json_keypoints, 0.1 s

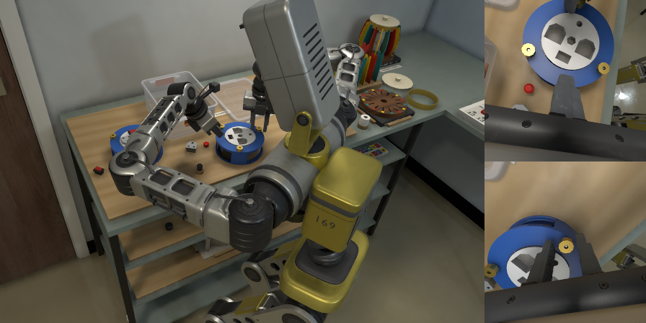R 296 -281 903, -1 0 -100, -92 -39 1, 30. L 367 -148 928, -27 -51 -82, -88 47 0, 0. Base. Camera -172 693 1705, 35 -66 -66, -85 -52 7
{"right": {"points": [297.1, -280.5, 1022.6, 319.4, -271.1, 902.4, 273.0, -290.8, 902.8]}, "left": {"points": [399.4, -87.7, 1026.4, 358.3, -143.8, 928.0, 376.0, -153.2, 928.0]}, "base": [0.0, 0.0, 0.000]}

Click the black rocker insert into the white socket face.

{"right": {"points": [297.2, -280.5, 1026.0, 319.5, -271.1, 905.8, 273.1, -290.9, 906.3]}, "left": {"points": [400.0, -87.5, 1030.2, 358.9, -143.5, 931.9, 376.6, -152.9, 931.9]}}
